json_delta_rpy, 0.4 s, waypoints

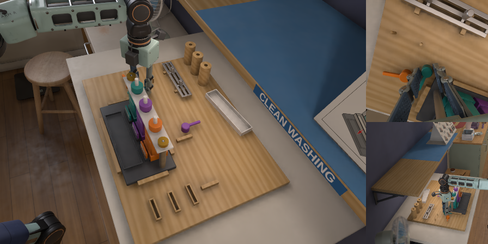R 632 123 43, 0 0 -100, 31 -95 0, 32. Base. Camera 250 -398 671, 48 41 -78, 72 -69 8

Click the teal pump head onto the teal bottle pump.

{"arm": {"position": {"x": 0.1, "y": 0.2, "z": 0.8}, "rotation": {"roll": 0.0, "pitch": 0.2, "yaw": -0.8}, "grip": 0.11}, "base": {"forward": 0.3, "left": 0.0, "turn_left": 0.0}}
